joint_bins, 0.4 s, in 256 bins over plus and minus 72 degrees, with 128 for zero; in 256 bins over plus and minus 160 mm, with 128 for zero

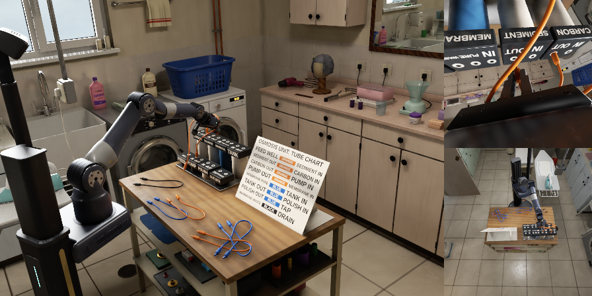R joints 8 62 43 9 28 -11, 841 -91 218, 73 -3 -68, 4 100 0, 13. Torso joints 531. Base. Camera -859 -1200 935, 78 50 -37, 51 -86 -6

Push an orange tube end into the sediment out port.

128 129 127 127 129 129 1 128 128 128 128
